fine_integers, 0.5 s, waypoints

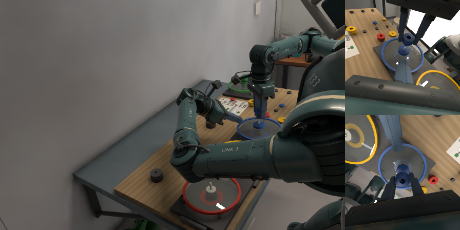R 326 -185 974, 0 0 -100, 73 -69 0, 34. L 384 -133 958, -59 -59 -54, -71 71 0, 0. Base. Camera 17 674 1478, 56 -68 -48, -81 -58 -12
32584,-18507,97439,28831,12442,-15,3387,38442,-13265,95818,8360,-20156,4529,0,0,0,0

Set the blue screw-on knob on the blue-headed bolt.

32688,-18515,95715,26887,16225,-14,34,38442,-13265,95817,8361,-20155,4529,0,-9,-7,0
